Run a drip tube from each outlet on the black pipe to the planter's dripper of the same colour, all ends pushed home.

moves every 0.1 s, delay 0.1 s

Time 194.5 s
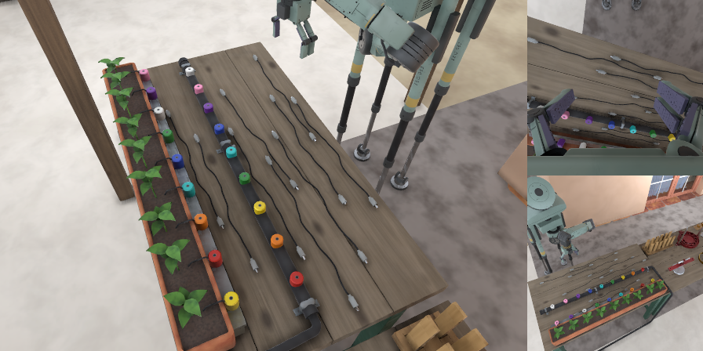C551 R521655497500600500563500423120e593632460

hold
R500497500
R500490500e500491500
R500481500e500482500
R500475500e500476500
R500474500e499475501
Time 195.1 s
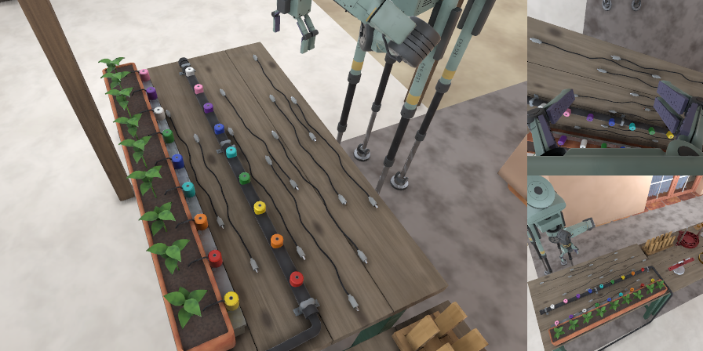C551 R521650497500600500563500423120e593629460

R500476500e500476501
R500481500e500480499
R500490500e501486498
R500497500
hold
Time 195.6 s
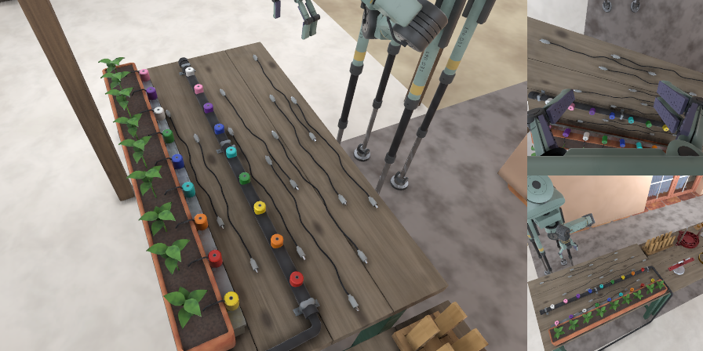C551 R521640497500600500563500423120e593618460

hold
hold
R496494505505499501460
R492487511512497502460
R485475520523494502460
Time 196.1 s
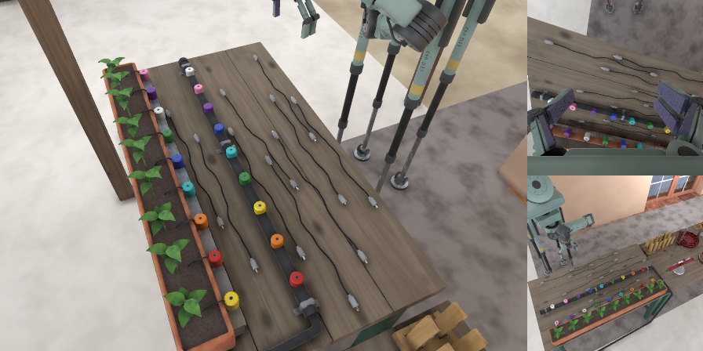C551 R520638499499600504564504423118e593618460

R480462527534492501460
R478450528544492497460
R479442522549494493460e471520496
R481440511551496488460e468524497
R483441499551499484460e464530497
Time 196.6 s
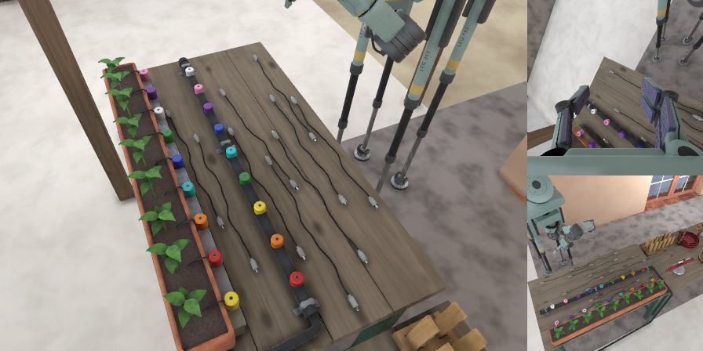C551 R511619510499581559573541445082e582624458

R482447484551503479460e459535499
R480454471550507477460e457538502
R475467458548511475466e455541507
R472479450545513475500e455545511
R467493444543516474500e455546515
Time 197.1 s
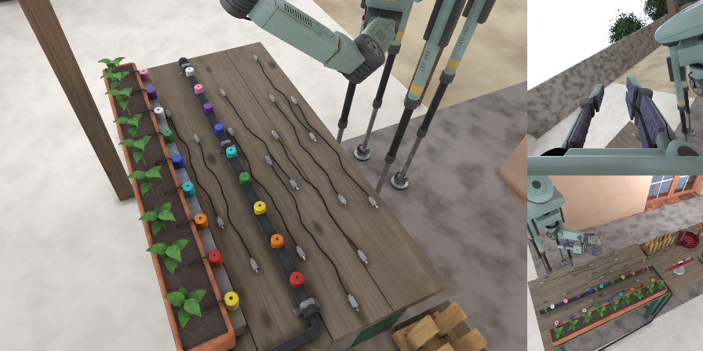C551 R500592497522496597589541481032e562640459

R465507444539518476500
R464520447535518479500
R464529451532517481500
R465535456528516483500
R470535465523514486500
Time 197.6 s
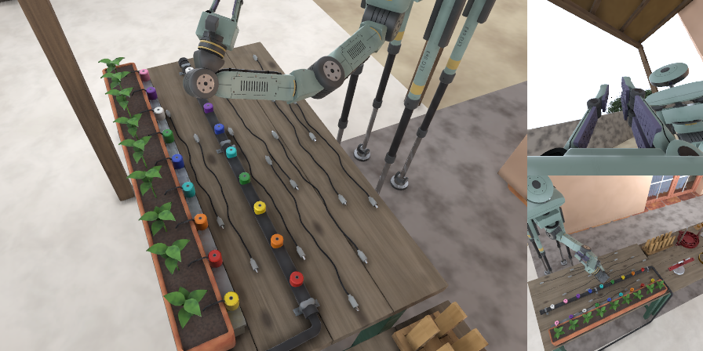C551 R482600470533431565594519472020e542662469

R479528476517511490500
R486520485511507494500
R494509494
R498503499
hold
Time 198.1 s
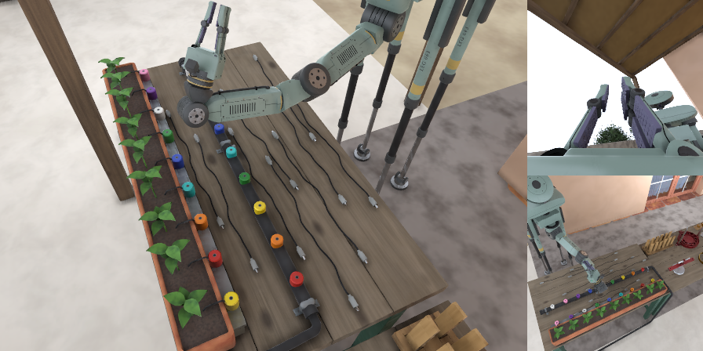C551 R474610461531416545592514463020e535672476

hold
R500499500
R500498501501501500500
R501494503501504501500
R502489506502507502500
R503483509502511504500
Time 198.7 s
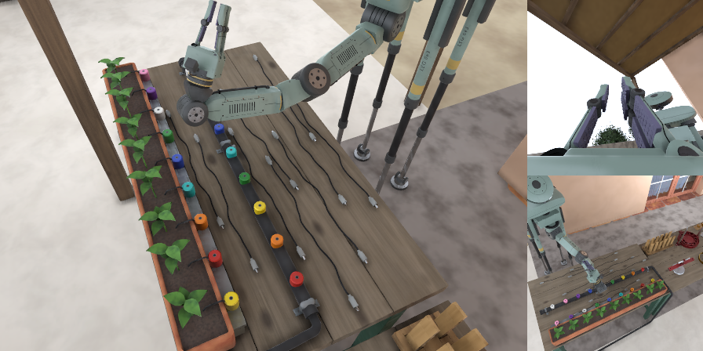C551 R474609462532416543591515461020e534672477

R504477511503515505500
R506472513503518506500
R509469514504522508500e484494517
R512467514504525510500e481492520
R514466514503528512500e480491525
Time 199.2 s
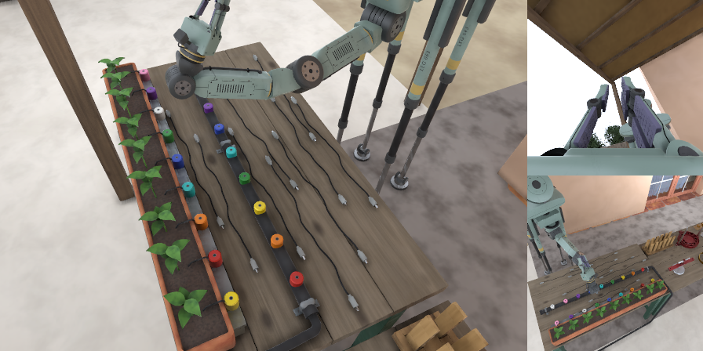C551 R477597467550418528575525439020e529668482

R517465511503531514500e479491529
R519468508503534517500e478490533
R519473503503536519500e479490535
R519477499502538522500e480488536
R518484495502537525500
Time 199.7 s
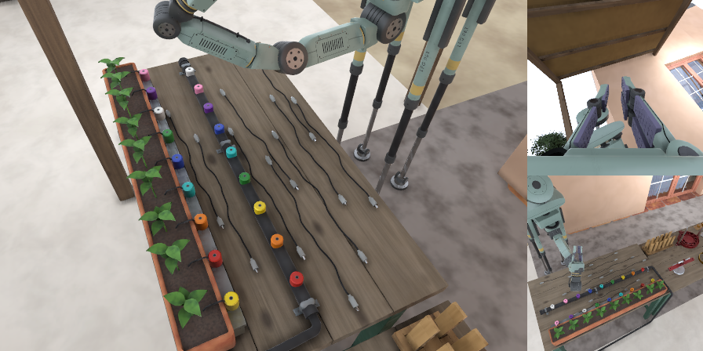C551 R486580472575435488522542412020e518663497

R514493491502537529500e483488543
R510502487503537533500e482488551
R503513485504535535500e485490552
R495523484505531537500e490489549
R487533486507529540500e491486551
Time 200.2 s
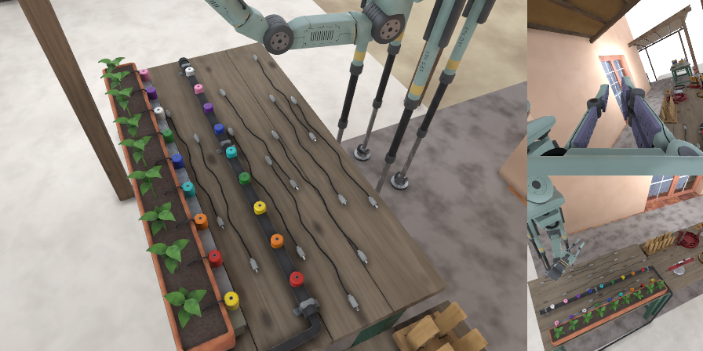C551 R492578467574477436445535424020e509657519

R480542491510525541500e495489551
R472552497513522541500e497489553
R466559503516518540500e501491554
R460566513519514539500e504492552
R458569523522509536500e507490549
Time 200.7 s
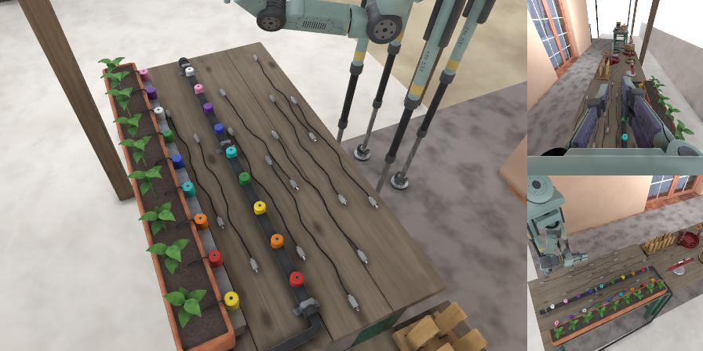C551 R483597463541527413410496456020e507652545

R458571532524505532500e510492547
R460571540525503529500e511492545
R463570548525500525500e513495543
R467568554525498520500e515494541
R472564557525496516500e516494537
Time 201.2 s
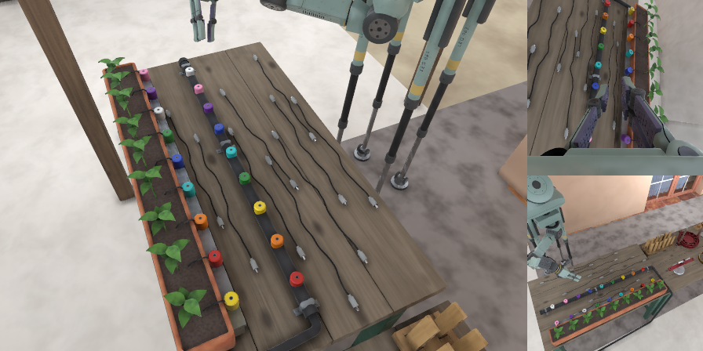C551 R461637480498575434421459455020e512648569

R477561559524495513500e516494534
R484554557522494509500e516496530
R489548555519494506500e515496526
R492543552518494504500e515496523
R495536545515495503500e513497519
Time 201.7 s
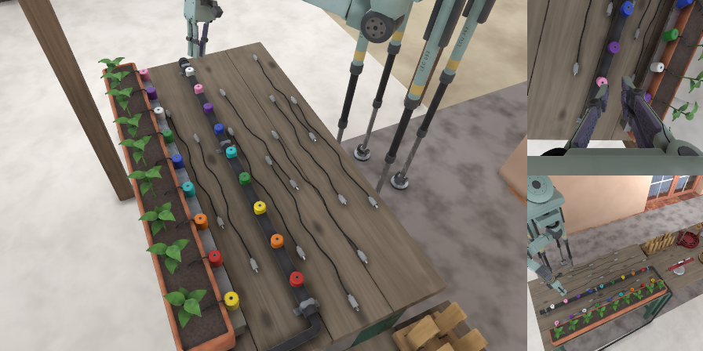C551 R450667509485593467435466433020e520646586

R498529538512496502500e510498515
R500522530509497501500e507500511
R501515520507497500500e505499507
R500508511e502499503
R500503504e501498501
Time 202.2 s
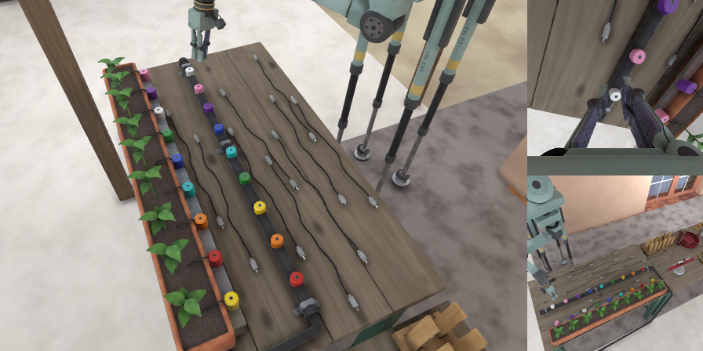C551 R449681527484597485441478422020e525646593

hold
hold
hold
hold
B501502499
B502505499
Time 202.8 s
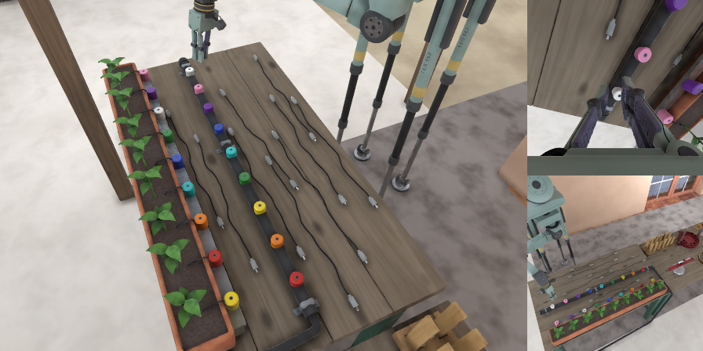C551 R449682528484598486441479422020e525645594

B503508498
B505512497
B507515495
B508519495
B509522494
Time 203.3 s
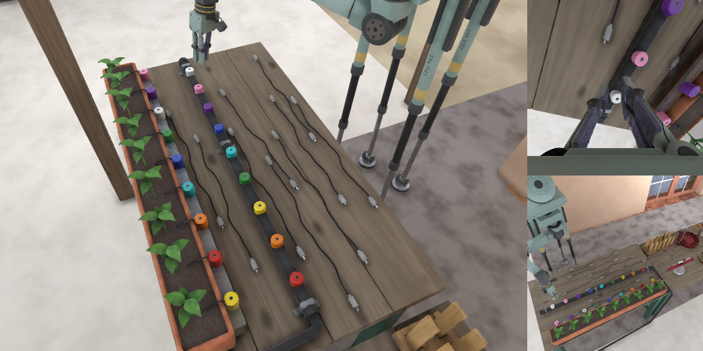C551 R450682526484598486440479422020e527645590

B510525493
B512527492
B513530491
B514533491
B515536490
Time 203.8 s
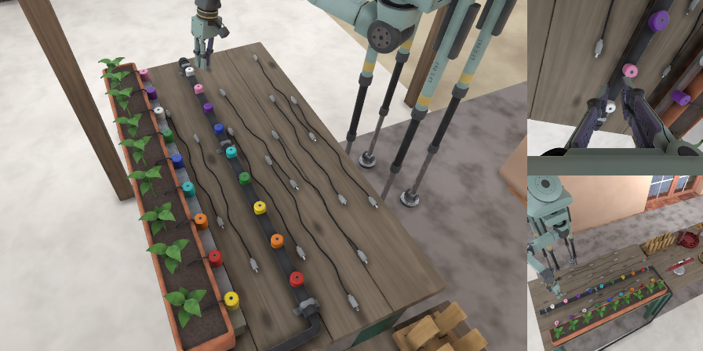C551 R452682517484598486439479424020e531645579

B516538489
B517540489
B518542488
B519543488
B520545487
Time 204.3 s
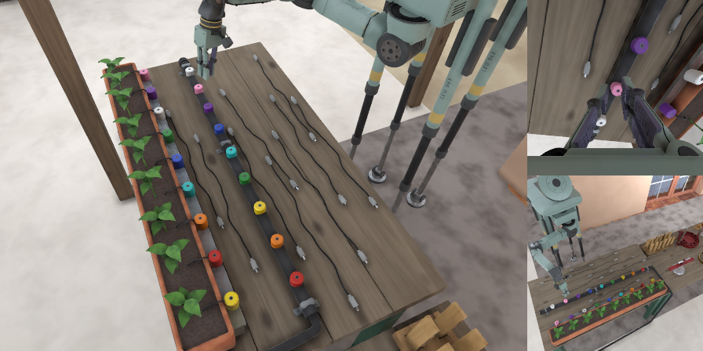C551 R456682504483598487436479426020e537645563

B520546487
B520547487
B520547487
B520548486
B521548486
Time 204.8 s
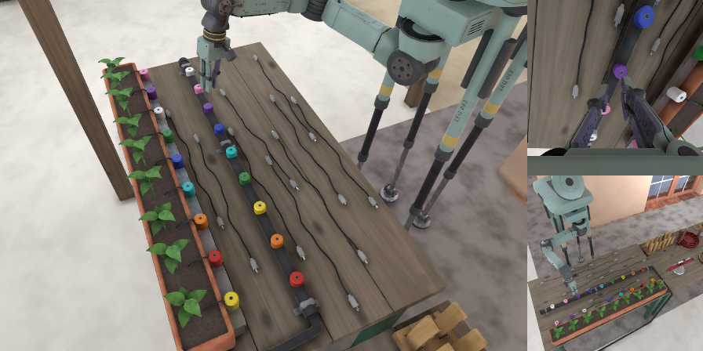C551 R460682488482598488432479429020e544645543

B521548486
B521547487
B520547487
B520547487
B519545487
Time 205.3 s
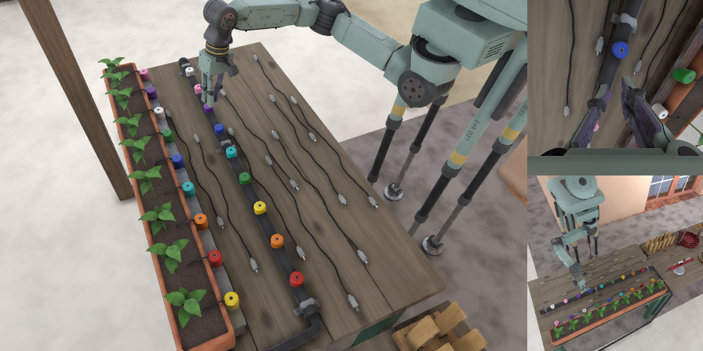C551 R463682471482598488429479433020e549645522

B519544487
B518543488
B517540489
B516538490
B516537489
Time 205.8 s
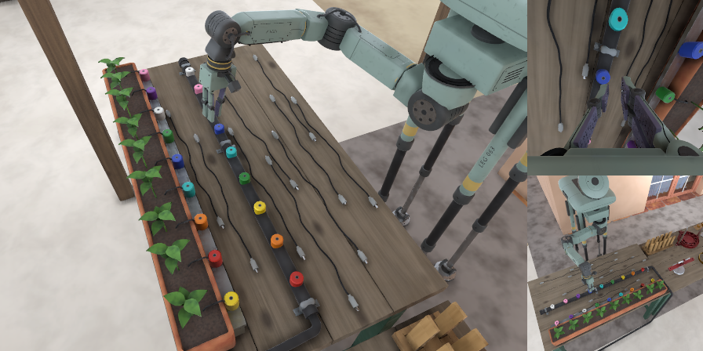C551 R465682455481598489426479436020e553645503

B515534490
B514531491
B512528492
B511526493
B509523494
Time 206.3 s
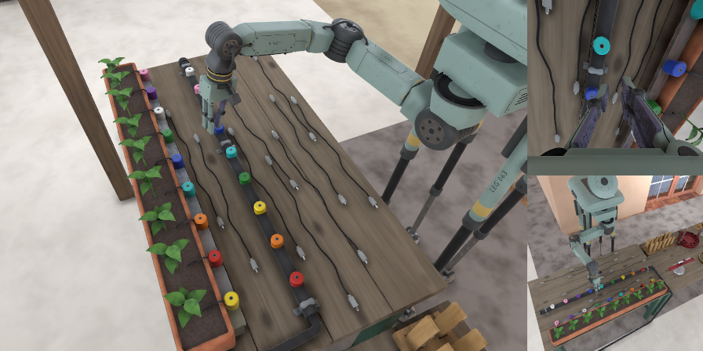C551 R466682445481598490424479438020e556645488

B508520495
B507517495
B506513496
B504509497
B503506498
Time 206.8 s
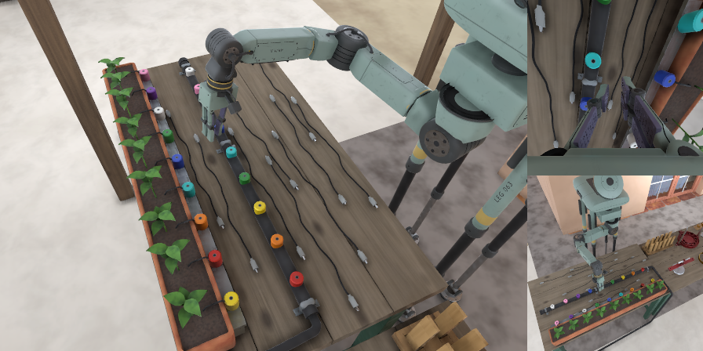C551 R466682437481598491423479440020e557645479

hold
hold
hold
R493501505501502499500
R485502512501504498500
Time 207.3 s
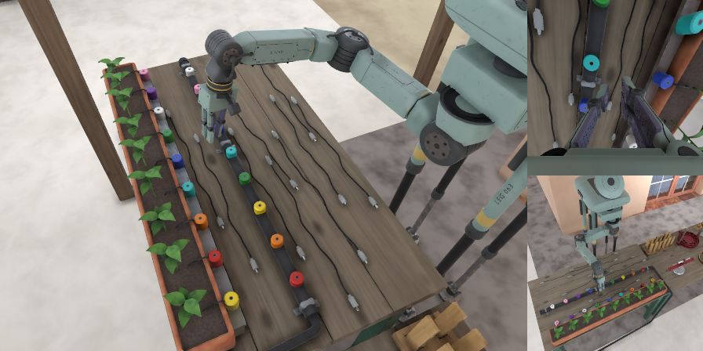C551 R466682436481598490423479440020e557645478

R471506524503507496500
R463511535505511493500
R463520540506514490500
R470526540507515490500
R482526530506511492500
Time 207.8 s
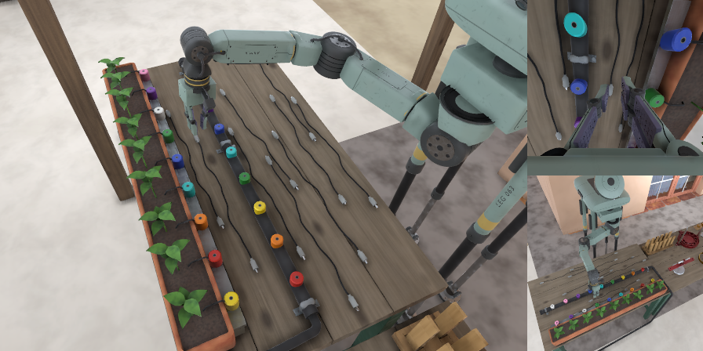C551 R454685447488599497415488449020e545644467

R492521517504506496500
R498513507
R499505502501501500500
R500501500
hold
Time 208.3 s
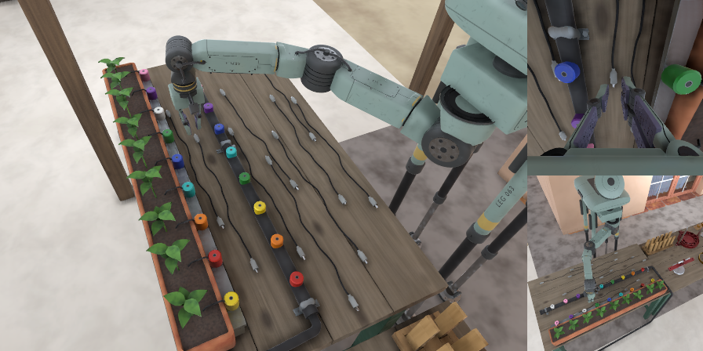C551 R448696457498600504408500461020e538647458

hold
R501501498
R502503495
R504508492
R506513490
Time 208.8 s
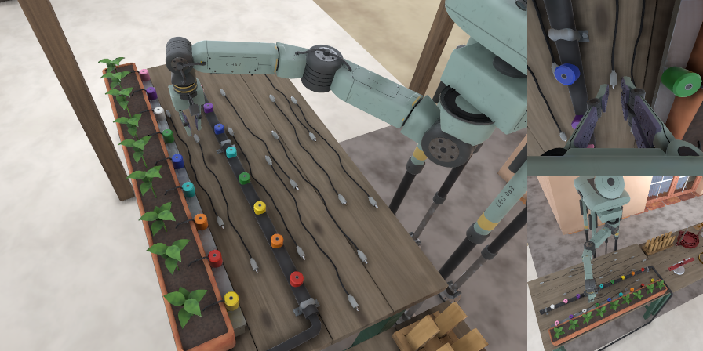C551 R448696456498600504408500461020e538647458

R505518491
R503519494
R501515498
R500509500
R500504500
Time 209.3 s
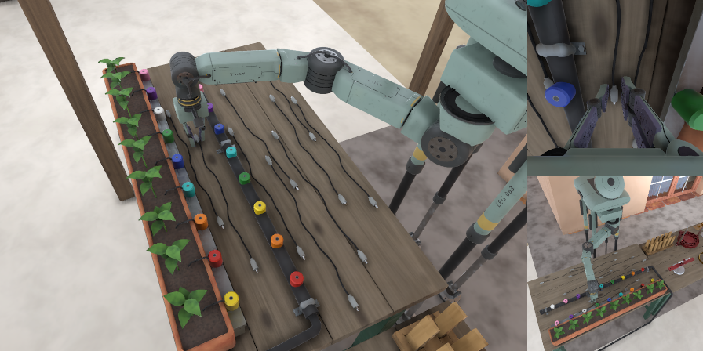C551 R450704453498600504408500461020e540651462

R500502500
R500501500
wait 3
R500500500
R500502500
R500503500
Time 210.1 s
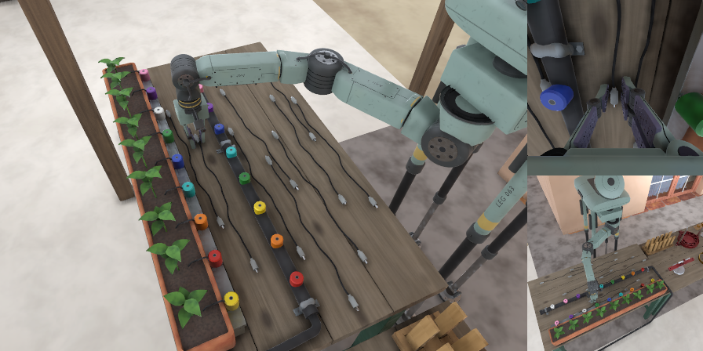C551 R450705453498600504408500461020e540651462

R500504501
R500500500
hold
hold
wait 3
R500500500500500500480
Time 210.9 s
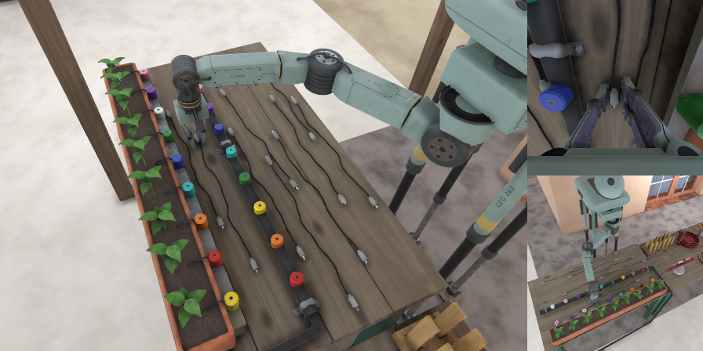C551 R450706453498600504408500461020e540652462

hold
hold
hold
hold
hold
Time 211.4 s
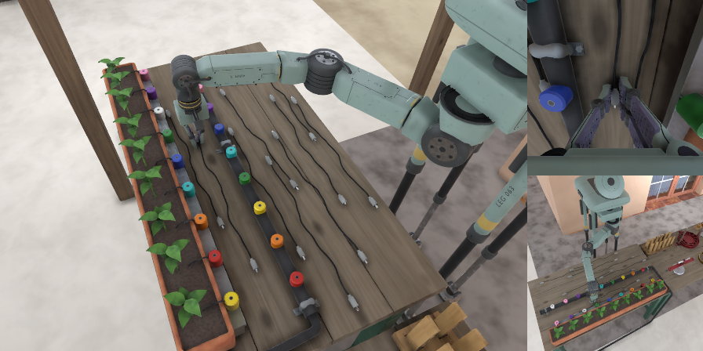C551 R450706453498600504408500461012e540652462

hold
hold
R500498500
R500492499
R502482497
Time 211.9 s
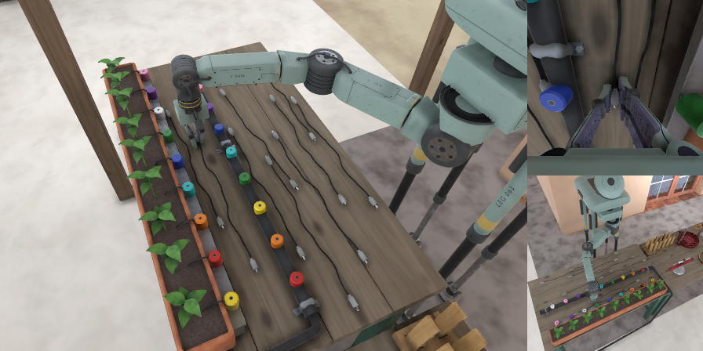C551 R450705453498600504408500461011e540652462

R507467490
R514455483500502500500
R521451472500506500500
R528453463498512500500
R533460456492518501500
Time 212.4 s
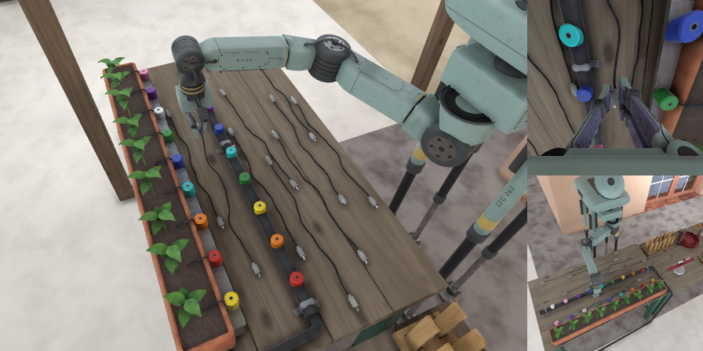C551 R456686444497600504406499466011e543643464

R535466453483523503500
R536471450473526503500
R537475449466527503500
R537478449462525501500
R533482455464520500500
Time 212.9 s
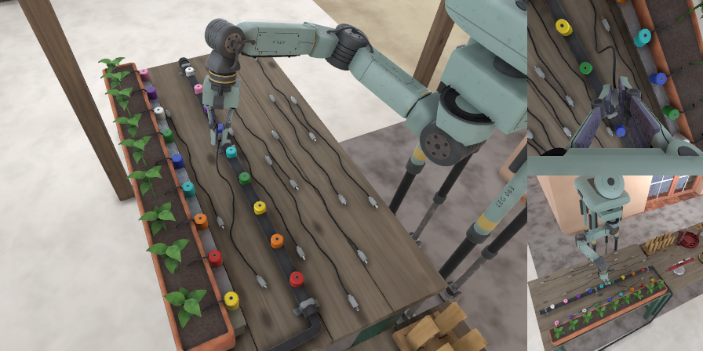C551 R474670419487594469401489510011e556642476

R524487466471513499500
R515492478481508499500
R506496490491503499500
hold
R500500500
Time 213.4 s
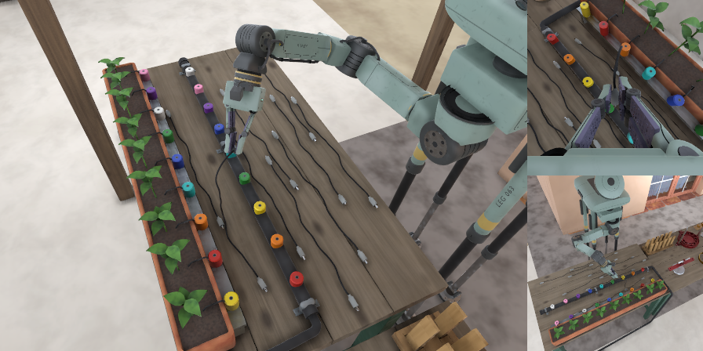C551 R484665407480579442405497530011e566656485

hold
hold
hold
R500502499499500500500
R504507495496497500500e503507502
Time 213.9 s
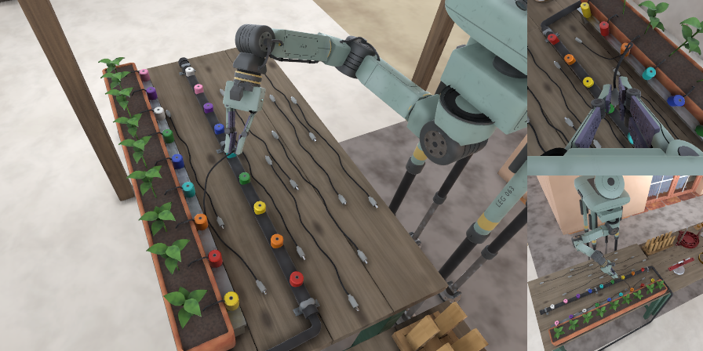C551 R484665407480578441404497529011e566656485

R510515488491492501500e509510506
R517523480484488503500e518515510
R523527474477487504500e526524513
R526525471472489505500e529531512
R525522473468494506500e533533511
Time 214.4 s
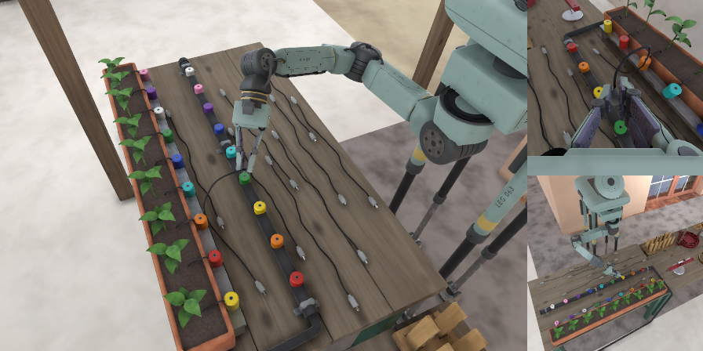C551 R491675398488560421401499514011e572662489

R521518477466500507500e537533510
R514512485469506506500e535530507
R508510491474510505500e532528504
R503509496481511503500e526522502
R501508499487509501500e519516501
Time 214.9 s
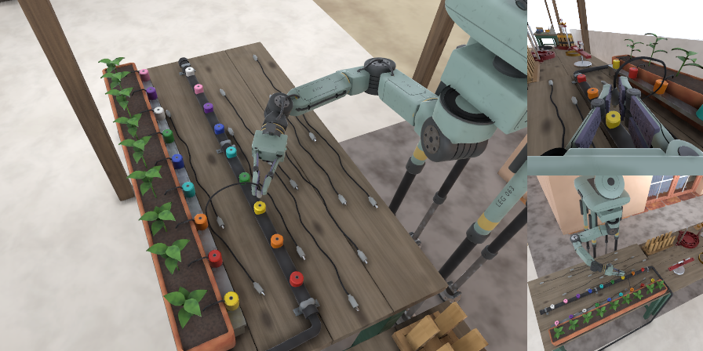C551 R499683389478512403402496521011e589678493

R500504500493506500500e510508500
hold
R500500500
hold
hold
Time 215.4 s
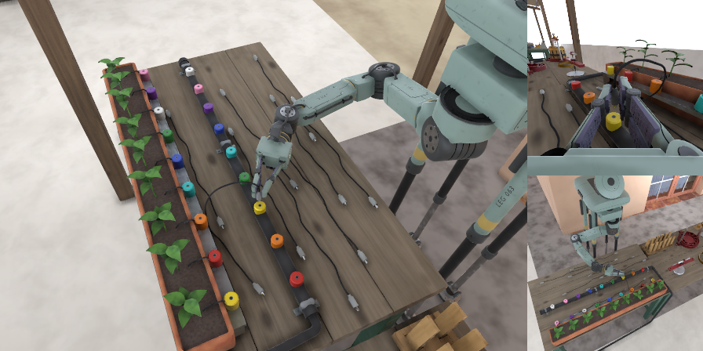C551 R499684389471503404404498529011e595682493

hold
hold
hold
R501505500
R501510500
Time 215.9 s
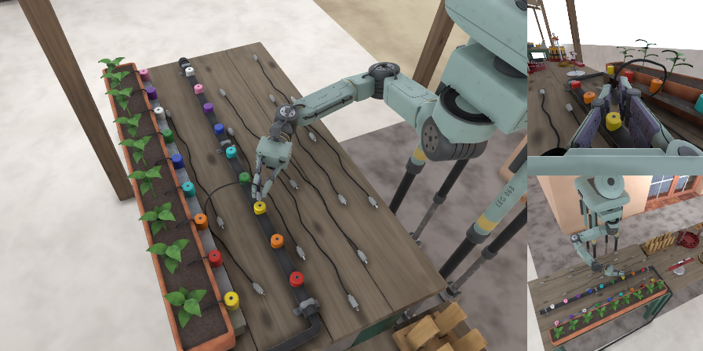C551 R499684389471503404404498529011e595682493

R501512500
R500511500
R500509500501500500500
R500509500
R500510500502500499500
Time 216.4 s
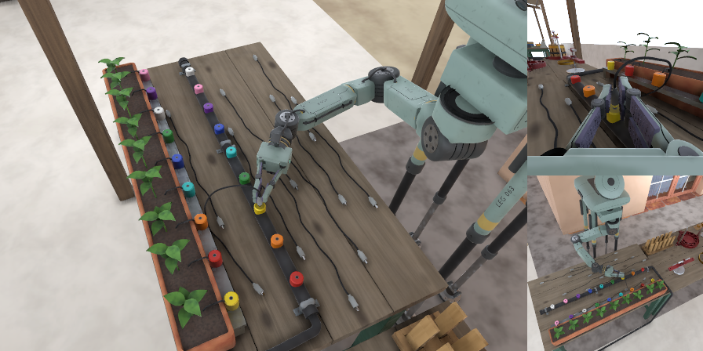C551 R499690389471504404404498529011e595685492

R499512499503500499500
R499514499504500499500
R499517499504500498500
R499516499
R499516499504500498500
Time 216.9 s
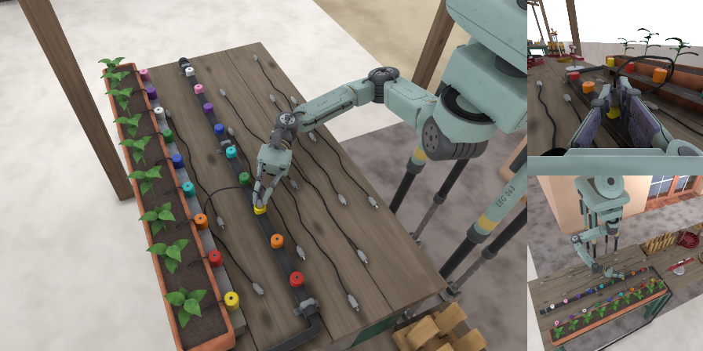C551 R499692389471505404404498529011e595686492

hold
hold
R499511499502499499500
R500505500500499499500
R500502500
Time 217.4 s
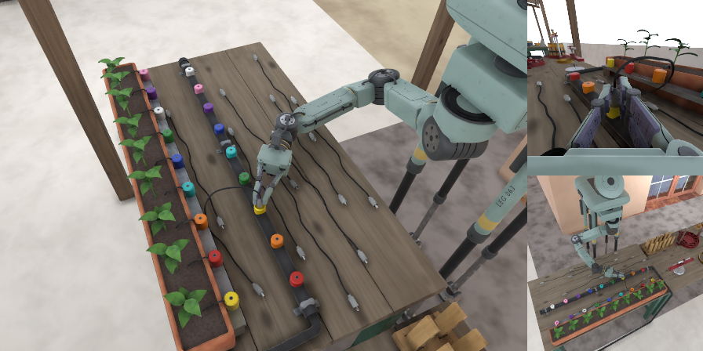C551 R499692389471503404404498529011e595687492

R500500500501500499500
hold
R500500500500500500500
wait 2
R500499500
R500498500
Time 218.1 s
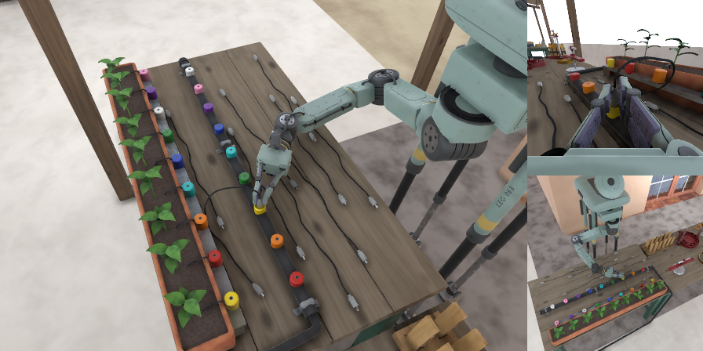C551 R499692389471503404404498529011e596687492

hold
hold
R500500500
hold
hold
hold
R500500500500500500500
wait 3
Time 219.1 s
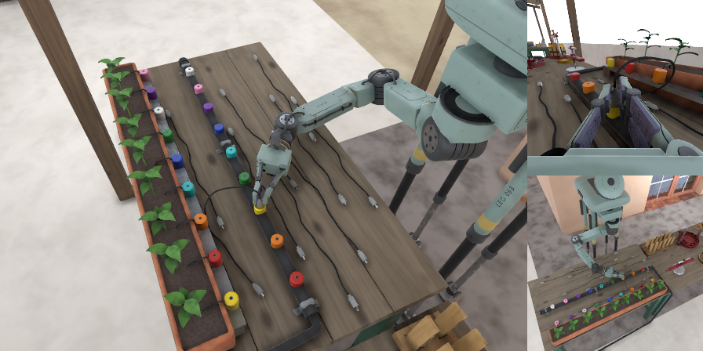C551 R499692389471504404404498529011e596687492

R500500500500500500510
hold
hold
hold
R501500502
R503499508
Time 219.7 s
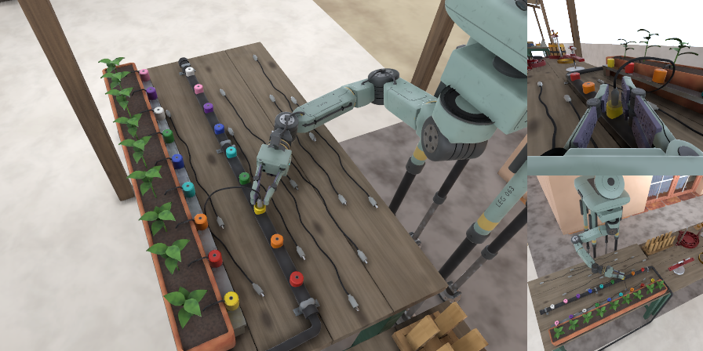C551 R499692389471504404404498529021e596687492

R505497517500500499500
R506490529498500492500
R506483535495501482500
R503480527490501466500
R498481514485502452500
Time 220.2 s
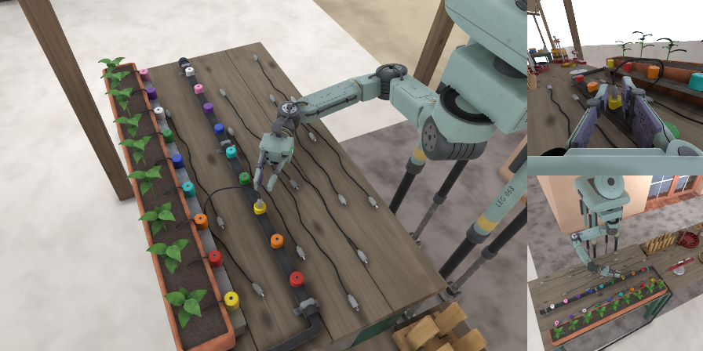C551 R502688399471504404405510529021e602682494

R494483505483502446500e489451506
R492482502483502445500
R491480501483502444500
R489477499483502444500
R486475499485502447500
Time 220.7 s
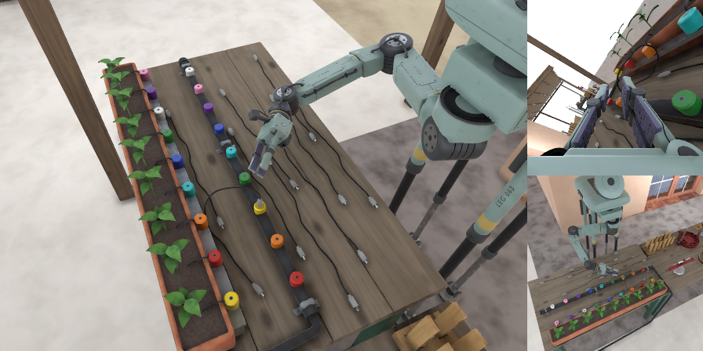C551 R500679403472504404446582519021e598658497

R485474498487502455500e482453490
R486476498490502466500
R489483499493501479500
R494491499497501491500
hold
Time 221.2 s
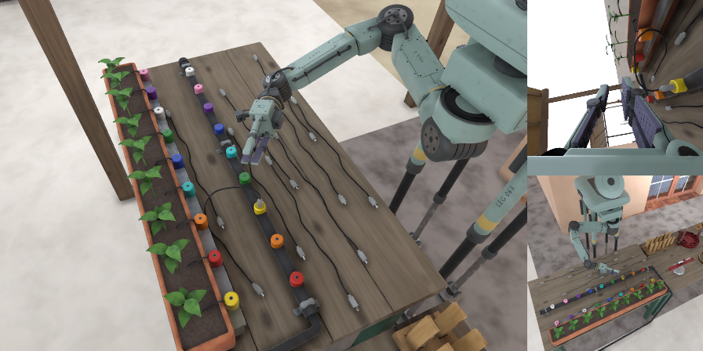C551 R492666402472504404523597498021e590638493

R501500500500500500500
hold
hold
hold
R500500498500499500500
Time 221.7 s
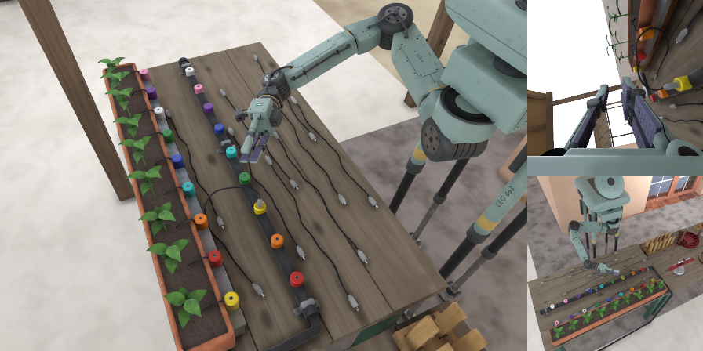C551 R492666402472504404525597497021e590637493

R502500495501496499500e494499498
R504500490504493498500e489498496
R506501485507489497500e485498495
R508504482509486496500e478497492
R508507481512484494500e474497490
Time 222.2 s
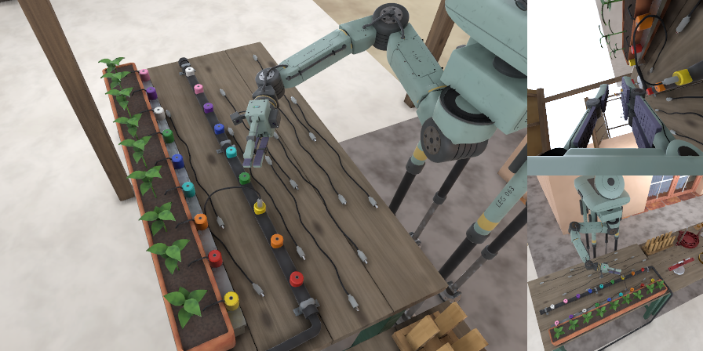C551 R494666398483511402528596506021e586637491

R508511482516483493500e470496487
R507514485521483491500e467495484
R503517489525485490500e466494481
R498519494530488490500e464494478
R492519499533493491500e465494476
